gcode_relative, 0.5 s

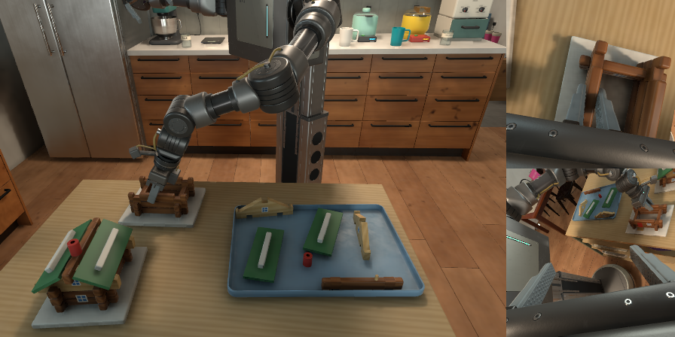R 419 -160 522, -15 79 -59, 92 -11 -38, 110. L 643 201 72, 32 -28 -90, -65 -76 0, 15. Base. Camera 877 1036 639, -50 -70 -51, -81 58 -2

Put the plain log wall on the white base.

T2 G91 G1 X-0.2 Y-0.1 Z2.0 A0.0 B0.0 C0.0 S33.3
